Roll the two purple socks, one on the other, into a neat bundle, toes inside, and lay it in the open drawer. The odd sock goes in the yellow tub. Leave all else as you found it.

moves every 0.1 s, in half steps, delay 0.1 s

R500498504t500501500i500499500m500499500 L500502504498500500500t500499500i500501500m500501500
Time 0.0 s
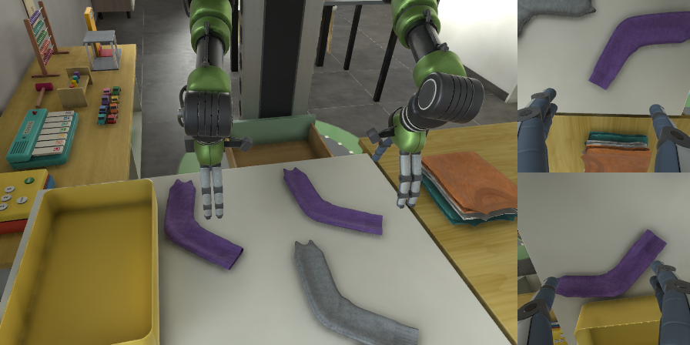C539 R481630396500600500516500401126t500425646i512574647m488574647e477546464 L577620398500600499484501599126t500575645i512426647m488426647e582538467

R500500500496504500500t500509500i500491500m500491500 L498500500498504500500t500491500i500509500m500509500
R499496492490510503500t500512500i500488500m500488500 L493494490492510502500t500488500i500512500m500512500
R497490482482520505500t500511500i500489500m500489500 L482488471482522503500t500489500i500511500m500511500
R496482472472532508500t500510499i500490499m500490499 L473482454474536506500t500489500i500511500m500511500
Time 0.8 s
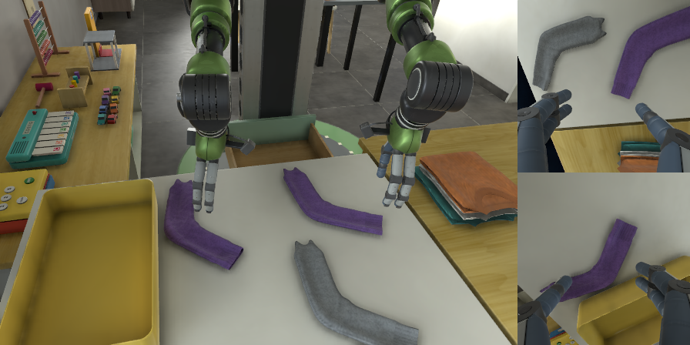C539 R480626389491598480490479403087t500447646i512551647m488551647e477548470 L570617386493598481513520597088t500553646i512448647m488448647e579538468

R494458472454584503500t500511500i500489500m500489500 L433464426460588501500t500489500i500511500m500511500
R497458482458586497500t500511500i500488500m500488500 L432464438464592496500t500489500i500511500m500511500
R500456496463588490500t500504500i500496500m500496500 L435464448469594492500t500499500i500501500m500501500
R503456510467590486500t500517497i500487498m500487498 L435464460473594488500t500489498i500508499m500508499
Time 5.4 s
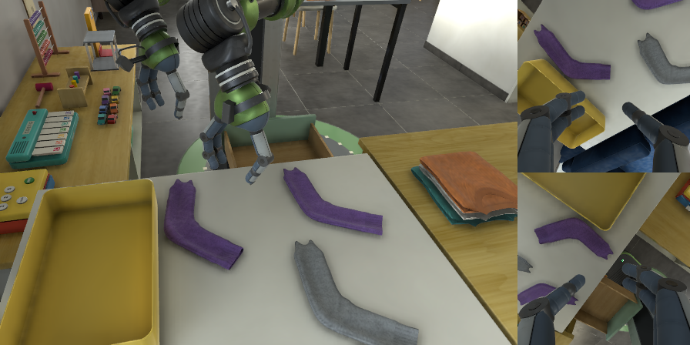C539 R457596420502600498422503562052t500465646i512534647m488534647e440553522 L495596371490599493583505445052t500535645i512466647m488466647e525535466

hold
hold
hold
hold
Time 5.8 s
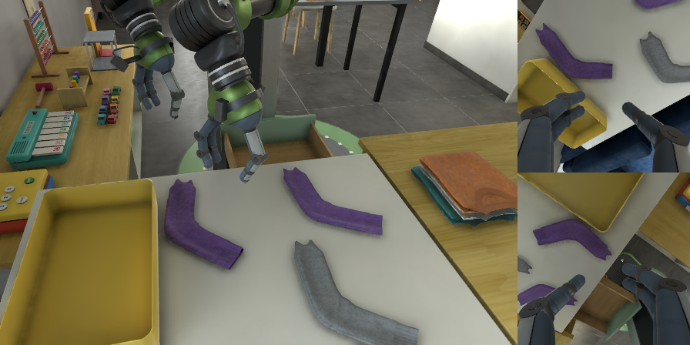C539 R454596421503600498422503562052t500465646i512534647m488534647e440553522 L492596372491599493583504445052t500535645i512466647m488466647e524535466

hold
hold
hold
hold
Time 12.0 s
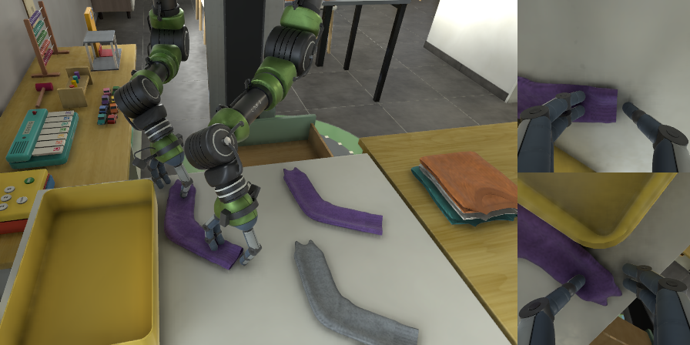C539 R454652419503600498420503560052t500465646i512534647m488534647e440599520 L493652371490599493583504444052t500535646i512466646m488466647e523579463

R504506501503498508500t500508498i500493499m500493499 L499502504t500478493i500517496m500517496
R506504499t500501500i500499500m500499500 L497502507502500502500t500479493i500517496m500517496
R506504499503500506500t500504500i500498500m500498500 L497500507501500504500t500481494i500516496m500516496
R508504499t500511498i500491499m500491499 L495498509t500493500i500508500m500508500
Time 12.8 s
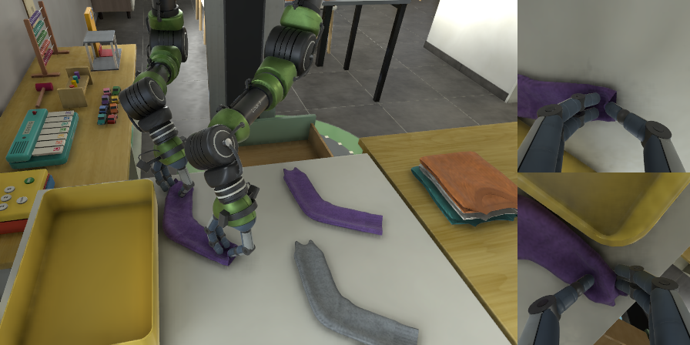C539 R456653418498600501420498560029t500478644i512524646m488524646e440599518 L491653372488599496582508443008t500512642i512486644m488486644e523578463

R510504496500500502500t500526488i500478492m500477492 L495498509503500504500t500503502i500498501m500498501
Rt500529485i500475490m500475490 L495500509t500503501i500498501m500498501
R508500499t500520490i500481493m500481493 L495500509503500504500t500497499i500502500m500502500
R508500497t500514494i500486495m500486495 L496500511t500490496i500508498m500508498
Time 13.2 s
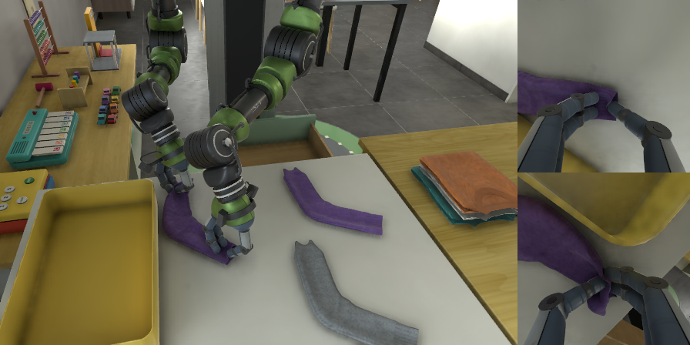C539 R457653417498600501420498560000t500497637i512508641m488508641e440599517 L490652372486599497582510443013t500515644i512484645m488484645e523578463

R510500496t500513494 L496500511t500481491i500515494m500516494
R510502496t500516492i500485493m500484493 L495500509501500504500t500475485i500521490m500522490
R508502499t500516491i500483493 L497498509t500479488i500518491m500519491
R506500499t500513493i500486494m500486494 L497498509503500504500t500484491i500515493m500514493
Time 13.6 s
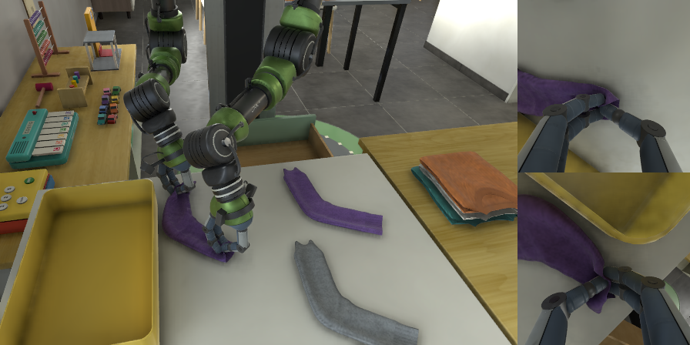C539 R458653416497600501420497559000t500497638i512508643m488508643e440599516 L489653373485599498581511443000t500502638i512493642m488495642e523578463

Rt500509496i500490496m500490496 Lt500494498i500508497m500505498
R504500499500500498500t500514493i500486494m500486494 Lt500514507i500492504m500495505
R502500502t500517490i500483492m500482492 Lt500514507m500496505
R502498502497500496500t500518489i500482491m500482491 L501496504
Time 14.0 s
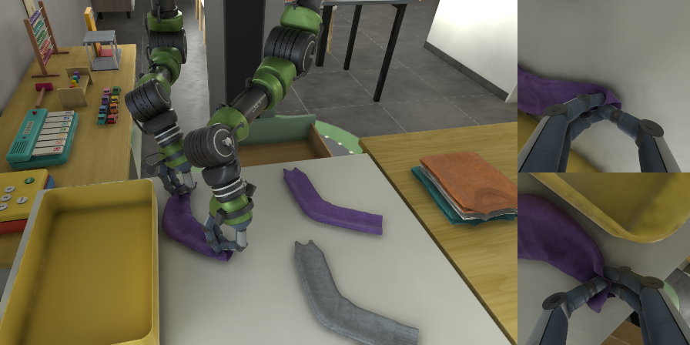C539 R459653416498600501420497560000t500497639i512507643m488508644e440599515 L489652374484599499581513443000t500502639i512493644m488496643e523578463

R501494504497500496500i500481491m500481491 L501492504m500502501
R501486504495500495500t500519489 L501484506m500505500
R499470504492500491500 L503470504
R499458504490500490500t500519488i500481490m500481490 L503458504m500505500
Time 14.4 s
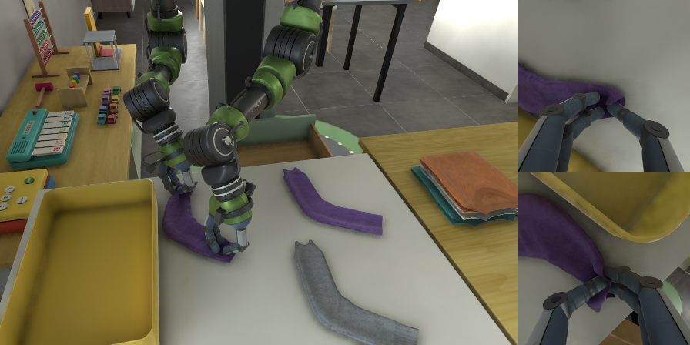C539 R459652416500600500420500560000t500497639i512507644m488507644e440599516 L488651374484599499581513443007t500514645i512486646m488495647e523578463

R499456504490500490500t500520488m500480490 L503454504t500491497i500507498m500506497
R499464504492500491500 L503462504t500499500i500501500m500501500
R501478504 L503476504t500497500i500504500m500501500
Ri500480489m500480489 Lt500498501i500503501m500500501
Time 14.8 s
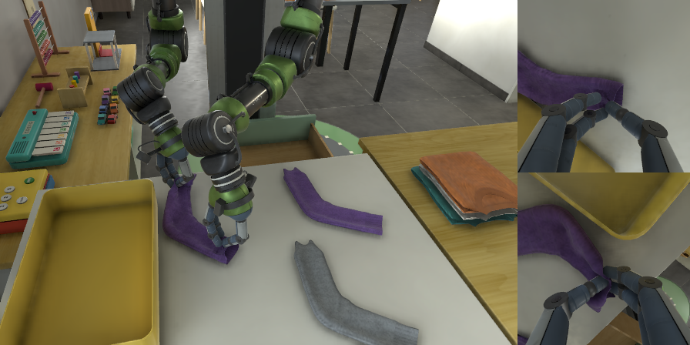C539 R458645416505600495420507559000t500498640i512507644m488507644e440599518 L488645374484599499581513443000t500510644i512489646m488500645e523579464

R500496502500500498500 Lt500497501
Lt500496500i500504500m500497500
Lt500496500i500505500m500497500
Lt500495497i500504498m500501498
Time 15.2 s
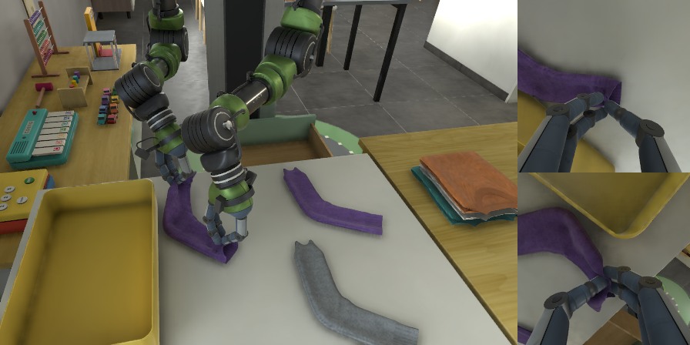C539 R458644416507600494420509559000t500498640i512507644m488507644e440599519 L489644373484599499581513443000t500509646i512491647m488499647e523579464

Lt500494497i500504498m500504498
L505500503498500500500t500500499i500499499m500499499
L506500501498500498500t500506501i500494501m500493500
L508500499497500496500t500514502i500486502m500484501
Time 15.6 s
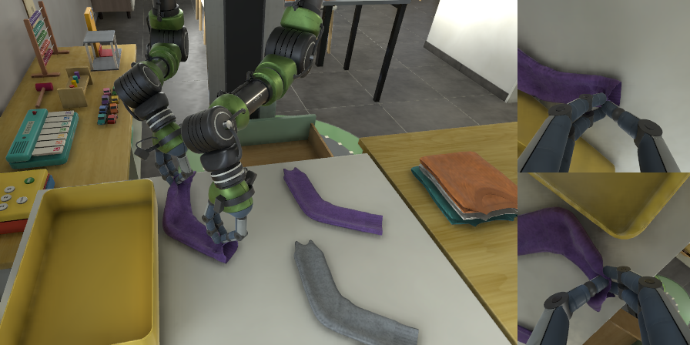C539 R458644416507600494420509559000t500498640i512507644m488507644e440599519 L489644373484599499581513443000t500506644i512494645m488496646e523579464

L510500498497500496500t500508501i500493501m500490501
L512500498497500496500t500512501i500488501m500486501
L513502496495500495500t500504500i500496500m500495500
L513502496t500512500i500488500m500488500
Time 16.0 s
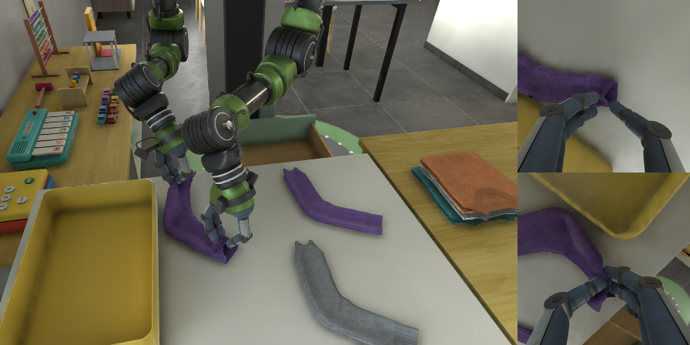C539 R458644416507600494420509559000t500498640i512507644m488507644e440599519 L490644373486599498582511443019t500519646i512483647m488482647e523579464

L513502496495500495500t500504500i500495500m500496500
L513500496t500511500i500488500m500489500
L512500498497500494500t500510500i500489500m500489500
L510500498
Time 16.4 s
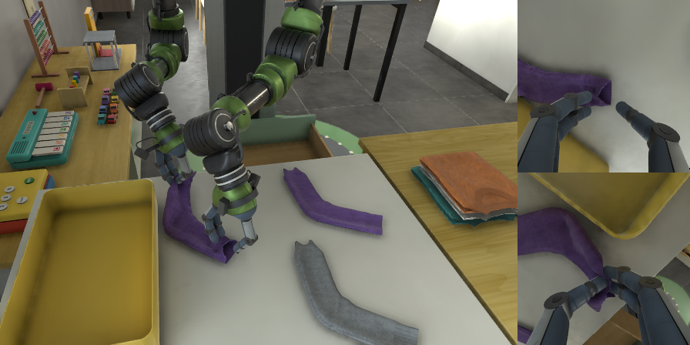C539 R458644416507600494420509559000t500498640i512507644m488507644e440599519 L492644371488599496582507443038t500528646i512473647m488473647e524579464

L508500501497500496500
Lt500502500
hold
hold
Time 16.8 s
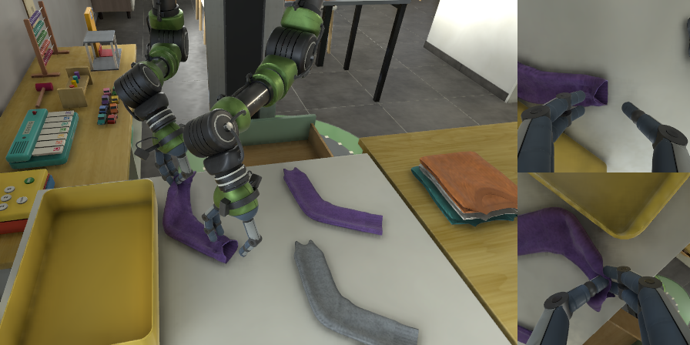C539 R458644416507600494420509559000t500498640i512507644m488507644e440599519 L493644371490599495582505443052t500535646i512466647m488466647e524579464

hold
L499504508500498500500
L494512513498496498500
L491524518497494496500
L488532522497492496500
L489536520
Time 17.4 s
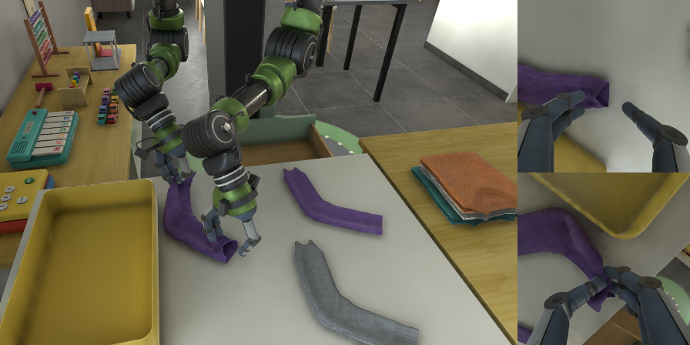C539 R458644416507600494420509559000t500498640i512507644m488507644e440599519 L492646372491599494583504444052t500535646i512466647m488466647e523579464

L493536515t500497500i500503500m500504500
L496528511t500494499i500505499m500504499
L497518509t500497500i500504500m500503500
L497510509t500494499i500505499m500505499
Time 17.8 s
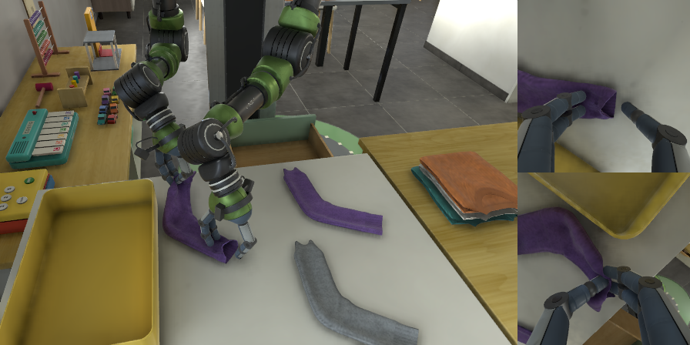C539 R458644416507600494420509559000t500498640i512507644m488507644e440599519 L490651374492599493584503446048t500533646i512468647m488468647e522579465

L497504509500500502500t500487497i500511498m500511498
L495502509t500496500i500505500m500505500
L495502509t500497500i500503500m500503500
L495500509500500502500t500486496i500511498m500511498
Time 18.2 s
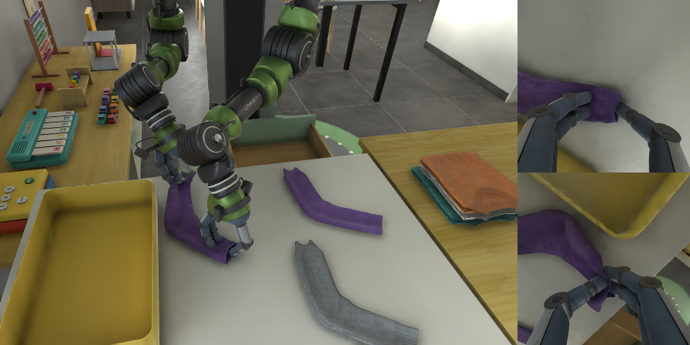C539 R458644416507600494420509559000t500498640i512507644m488507644e440599519 L489653374491599493584504446030t500523644i512476645m488476645e521579465

L495502509t500474489i500520494m500521493
L495500509500500502500t500470485i500524491m500525491
L495500509500500502500t500478488i500521492m500520492
L495498509t500490497i500512496m500511497
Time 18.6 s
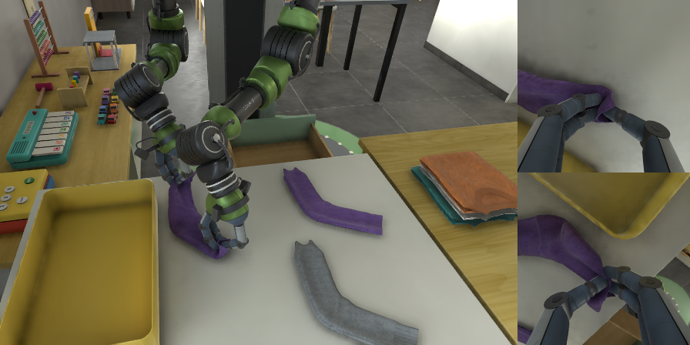C539 R458644416507600494420509559000t500498640i512507644m488507644e440599519 L488653375490599494584505446000t500503636i512491641m488492641e521579465

L495500509502500502500t500492498i500511497m500509498
L495500509i500511496m500510497
L493500509503500504500t500488495i500515494m500513495
L493500509t500485492i500517492m500516493
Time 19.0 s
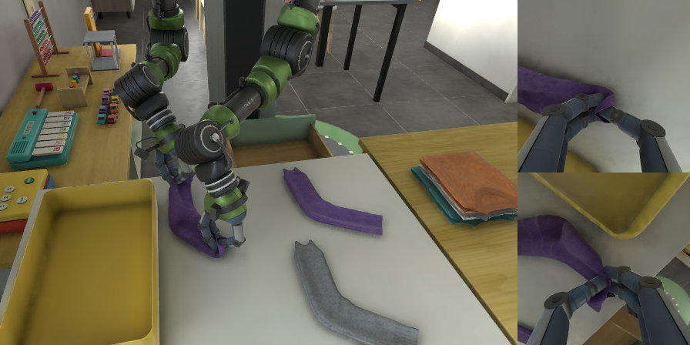C539 R458644416507600494420509559000t500498640i512507644m488507644e440599519 L487653375490599494584506447000t500502638i512492643m488493643e521579465

L495500509t500486493i500516493m500515494
L497500509500500502500t500490496i500513495m500511496
Lm500511495
L501498506500500502500t500483490i500519490m500517491
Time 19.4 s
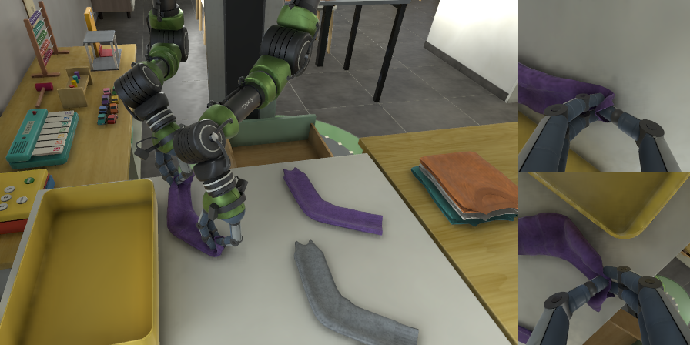C539 R458644416507600494420509559000t500498640i512507644m488507644e440599519 L486653376488599495584507447000t500502639i512492644m488493644e521579465

Lt500482489i500520489m500519490
L501496504500500502500t500481488i500521489
L501490504501502504500
L503474504503502504500m500519490
L503458504503502506500
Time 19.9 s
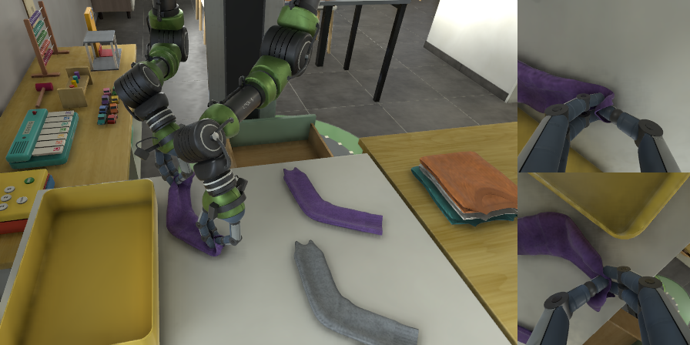C539 R458644416507600494420509559000t500498640i512507644m488507644e440599519 L486652376487599496584509447000t500501639i512492645m488494644e521579465

L504452501
L504456501503500504500
L503470504
hold
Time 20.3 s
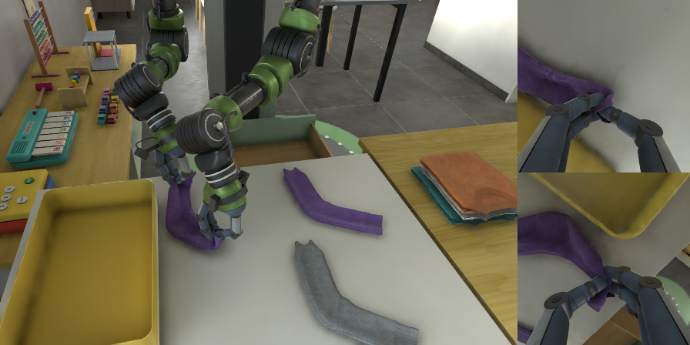C539 R458644416507600494420509559000t500498640i512507644m488507644e440599519 L486646376485599497583512446000t500501639i512492645m488494644e522580466

L503492504500500502500
hold
hold
hold
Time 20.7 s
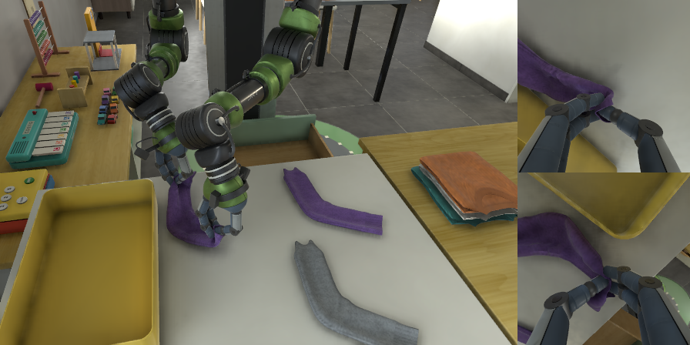C539 R458644416507600494420509559000t500498640i512507644m488507644e440599519 L486644376484599498583513446000t500501639i512492645m488494644e522580466

R509494503 L509492505
R517482503500498500500 L519480505500498500500
R531464505500496500500 L536464508
R544450507500494500500 L553450511500496498500
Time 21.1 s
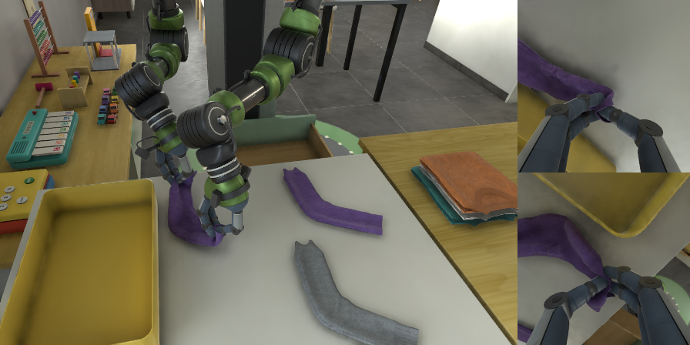C539 R459643416507600494420509559000t500498640i512507644m488507644e440599519 L487643376483599498584513447000t500501639i512492645m488494644e523581466

R562442508500494500500 L573442514500494498500
R576442507500492500500 L592440515500490500500
R591448509500490500500 L608448516500490500500
R601456509500490500500 L621456518500488500500
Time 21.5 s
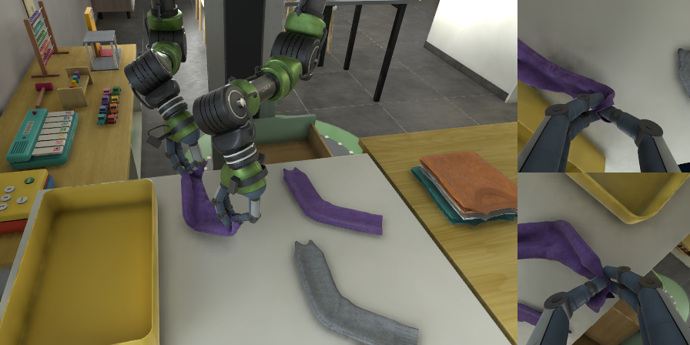C539 R467635416507600495418509557000t500498640i512507644m488507644e439599517 L496635378484599497585512449000t500501639i512492645m488494644e528584469

R609466508500488500500 L627468519500488500500
R611476509500488500500 L632476522500488500500
R613486509500488500500 L634486522500488500500
R614494511500488500500 L636492521500488498500
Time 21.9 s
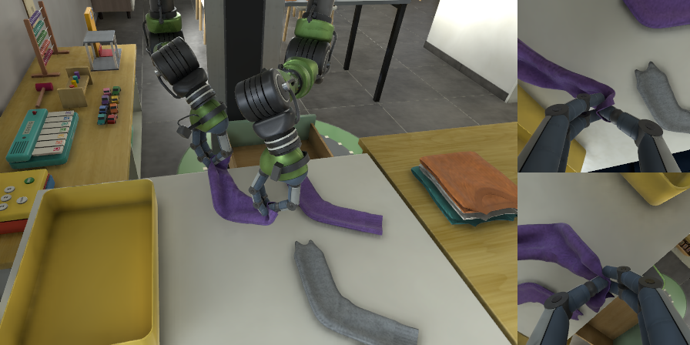C539 R483629417507600495415508552000t500498640i512507644m488507644e440599511 L515629380484599496588513455000t500501639i512492645m488494644e536588474

R615498511500488498500 L636498521500486498500
R614500511500488498500 L636500521500486498500
R614502511500488498500 L634502522500486500500
R610506512500488500500 L630506524500488500500
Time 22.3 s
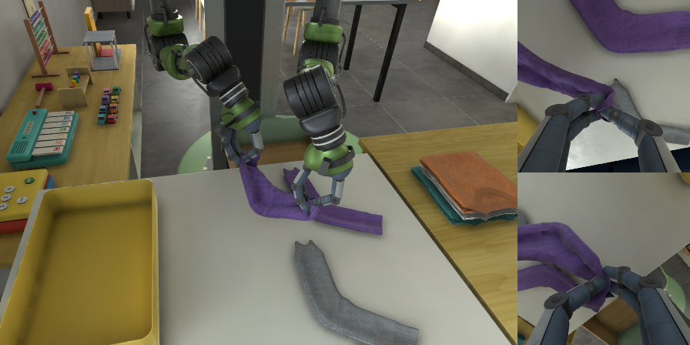C539 R500628418507600496412508546000t500498640i512507644m488507644e442599505 L536628382484599495591513461000t500501639i512492645m488494644e544591478

R601516519500490500500 L618514526500490500500
R590526525 L603526533500492498500
R575542536500496498500 L584542540
R562554542 L567556547
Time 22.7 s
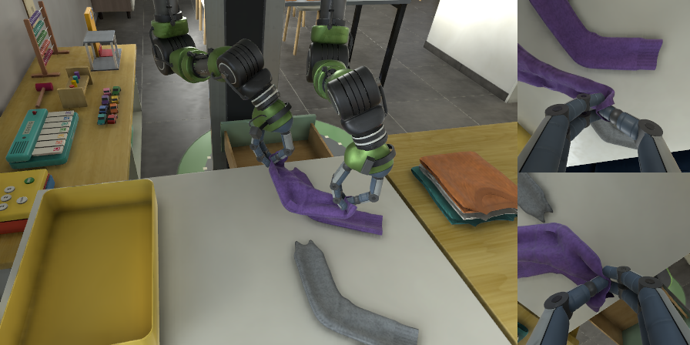C539 R516630420507600496409508541000t500498640i512507644m488507644e447599500 L555629386484599494593513466000t500501639i512492645m488494644e549593482

R551566548 L553564550
R543570547 L545568547
R538570544 L538568542
R531566537 L533566537
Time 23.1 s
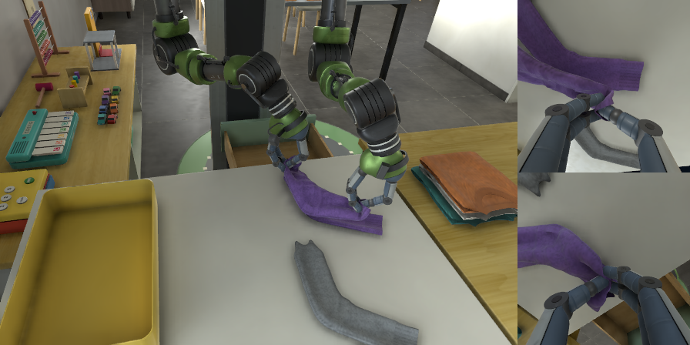C539 R526638426507600496409508540000t500498640i512507644m488507644e447599502 L565638393485599494594512467000t500501639i512492645m488494644e552596490

R524560530 L524560530
R516552524 L518552523
R511540516 L511538516
R506526511 L506526511
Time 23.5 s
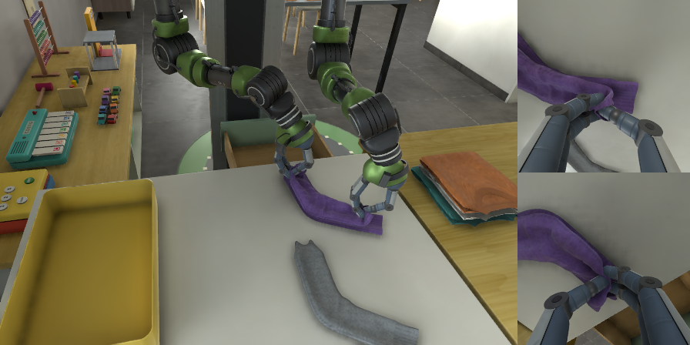C539 R530648431508600496409508540000t500498640i512507644m488507644e447599503 L569648398485599494594512467000t500501639i512492645m488494644e552597496

R503516508
hold
hold
hold
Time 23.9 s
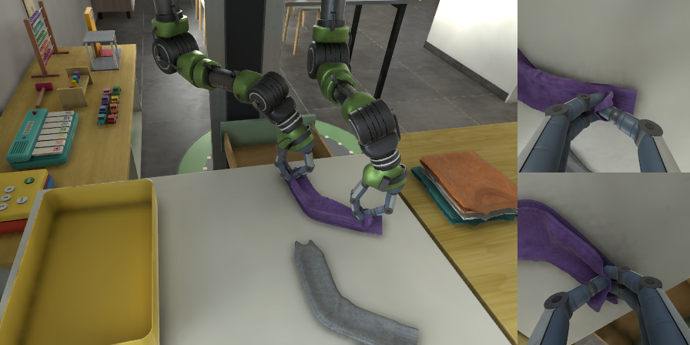C539 R531651432508600496409509540000t500498640i512507644m488507644e447599503 L570651399485599494594512467000t500501639i512492645m488494644e552597497

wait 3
R498500502 L496502503
hold
hold
L498500502
hold
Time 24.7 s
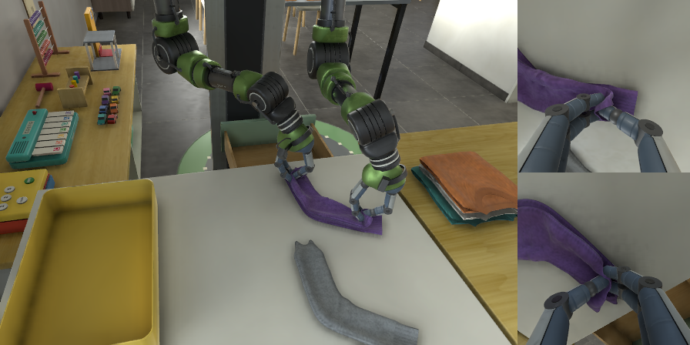C539 R531651432508600496409509540000t500498640i512507644m488507644e447599503 L570651399485599494594512467000t500501639i512492645m488494644e552597497

hold
R496502503t500517490i500482491m500482491 L500500500t500484491i500518491m500517492
R494502503500500502500t500505497i500493496m500492496 L502500500500500498500t500496499i500508496m500506497
R493500505501500504500t500489504i500506501m500506501 L504500499499500496500t500513505i500494501m500493502
R491500506501500506500t500485505i500509502m500509502 L506500499497500494500t500516506i500492502m500491503
R491500506503500506500t500475506i500518502m500518502 L506500499497498492500t500527506i500483502m500481502
R489500506503500506500t500487504i500509502m500509502 L508500499497498492500t500512503i500493501m500491501
